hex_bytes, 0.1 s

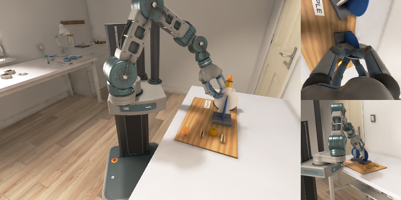R 332 346 695, 46 86 -21, 29 -37 -88, 4, tips 0 -11 157, 12 0 156, 0 11 157, -12 0 157. Base. Camera 503, -1 47 88, 100 1 0

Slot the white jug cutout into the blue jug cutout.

7F57FE81D800800800FFF800800800800800800800800800800800800800800800
